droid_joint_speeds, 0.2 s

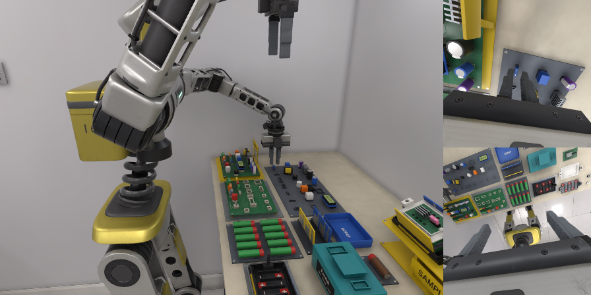R joints 148 16 -107 85 -35 98 -115, 339 -37 497, 0 0 -100, 0 -100 0, 110. L joints 80 65 -106 86 -93 65 -65, 438 404 39, 0 0 -100, 100 5 0, 15. Torso joints 472. Base. Camera 197 -693 523, 2 94 -35, 100 -3 -3

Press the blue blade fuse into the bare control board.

[0.00, 0.00, 0.00, 0.00, 0.00, 0.00, 0.00, 0.00, -0.12, -0.05, -0.02, -0.06, -0.03, -0.13, 0.07, 0.86, 0.000, 0.000, 0.000, 0.00]
